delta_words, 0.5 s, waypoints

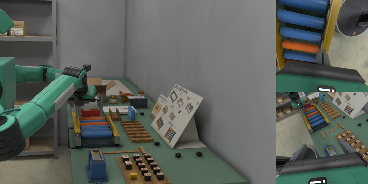R -199 315 1340, 10 66 75, 99 0 -13, 110. L -310 482 1788, 0 100 0, -98 0 -22, 3. Base. Camera 600, 1 19 98, 100 -3 0

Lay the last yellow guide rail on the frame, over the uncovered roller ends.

R right 0 L right 3 down 5 near 4 close 3 B500500500
